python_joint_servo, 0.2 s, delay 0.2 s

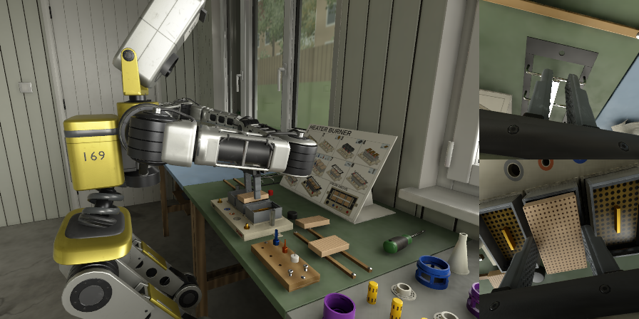R joints 80 15 -84 105 79 -99 87, 370 -5 79, 3 -6 -100, -4 100 -6, 51. L joints 96 52 -106 90 -92 71 -140, 516 293 64, 15 0 -99, -2 100 -1, 17. Torso joints 300. Base. Camera -6 -779 398, 38 89 -23, 92 -39 -1
right.servo_j([1.393, 0.260, -1.474, 1.830, 1.383, -1.720, 1.514])
right.gripper.move(0.051)
left.servo_j([1.670, 0.916, -1.855, 1.572, -1.602, 1.244, -2.452])
left.gripper.move(0.017)
torso.move(0.300)
base.move(0.000, 0.000, 0.000)

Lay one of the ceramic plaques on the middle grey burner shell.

right.servo_j([1.372, 0.283, -1.464, 1.832, 1.387, -1.690, 1.494])
right.gripper.move(0.046)
